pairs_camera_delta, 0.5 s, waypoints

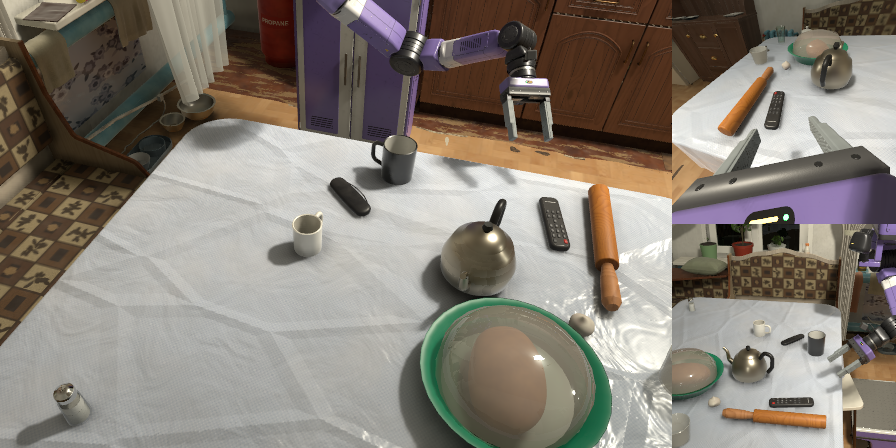R 476 -217 1305, 5 97 -22, -98 1 -18, 83. Camera 877, 2 -72 -70

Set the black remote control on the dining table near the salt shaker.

position x=+31 y=+109 z=-39 rotation rx=+1.2 ry=+6.3 rz=-1.9 grip=-5
